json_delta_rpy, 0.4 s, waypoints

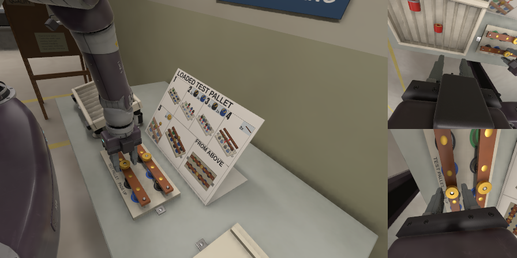R 305 135 66, 0 0 -100, 100 4 0, 43. L 321 441 265, 1 0 -100, 0 -100 0, 40. Base. Camera 183 -302 514, 54 62 -57, 80 -59 11

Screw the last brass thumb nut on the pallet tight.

{"right": {"position": {"x": 0.2, "y": 0.3, "z": 0.2}, "rotation": {"roll": -0.1, "pitch": 0.1, "yaw": 55.0}}, "left": {"position": {"x": 0.1, "y": 0.3, "z": -0.2}}, "base": {"forward": -0.2, "left": 0.0, "turn_left": 0.0}}
